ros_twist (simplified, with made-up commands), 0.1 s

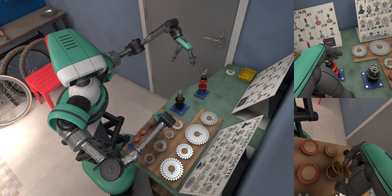R 448 -32 44, 0 0 -100, -53 85 0, 7, tips 18 31 106, 18 63 108, 6 43 75, -10 40 66, -22 39 59. L 553 276 272, -11 -41 -90, -96 28 -1, 96, tips 15 12 123, 21 -106 124, 4 -106 125, -13 -107 122, -28 -104 102. Base. Camera 609 -644 995, -21 64 -74, 97 20 -10

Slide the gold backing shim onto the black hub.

right_twist: {linear: {x: -0.003, y: -0.001, z: -0.067}, angular: {x: 0.00, y: 0.00, z: 0.00}}
right_gripper: {position: 0.008}
right_thumb: {thumb_x: 0.000, thumb_y: 0.000, thumb_z: 0.000}
right_index: {index_x: 0.000, index_y: 0.000, index_z: 0.000}
right_middle: {middle_x: 0.000, middle_y: 0.000, middle_z: 0.000}
right_ring: {ring_x: 0.000, ring_y: 0.000, ring_z: 0.000}
right_little: {little_x: 0.000, little_y: 0.000, little_z: 0.000}
left_twist: {linear: {x: 0.000, y: 0.000, z: 0.000}, angular: {x: 0.00, y: 0.00, z: 0.00}}
left_gripper: {position: 0.096}
left_thumb: {thumb_x: 0.000, thumb_y: 0.000, thumb_z: 0.000}
left_index: {index_x: 0.000, index_y: 0.000, index_z: 0.000}
left_middle: {middle_x: 0.000, middle_y: 0.000, middle_z: 0.000}
left_ring: {ring_x: 0.000, ring_y: 0.000, ring_z: 0.000}
left_little: {little_x: 0.000, little_y: 0.000, little_z: 0.000}
cmd_vel: {linear: {x: 0.000, y: 0.000}, angular: {z: 0.00}}
